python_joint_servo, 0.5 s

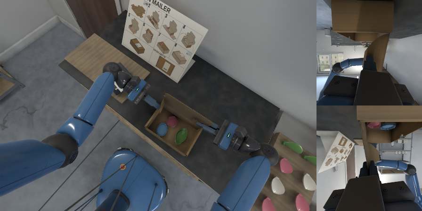R joints 6 17 70 69 -97 74, 525 -55 173, -5 94 -35, -98 -11 -17, 9. L joints 18 6 81 69 -100 72, 475 126 152, 9 -94 -34, 98 4 17, 0. Torso joints 845. Base. Camera 310 27 726, 28 16 -95, 62 -78 5
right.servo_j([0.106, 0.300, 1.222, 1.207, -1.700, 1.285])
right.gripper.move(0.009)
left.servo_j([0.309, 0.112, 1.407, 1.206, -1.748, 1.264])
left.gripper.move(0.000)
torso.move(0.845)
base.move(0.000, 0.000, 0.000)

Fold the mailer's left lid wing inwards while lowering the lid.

right.servo_j([0.125, 0.113, 1.404, 1.242, -1.576, 0.926])
right.gripper.move(0.000)
left.servo_j([0.348, -0.009, 1.448, 1.262, -1.648, 0.834])
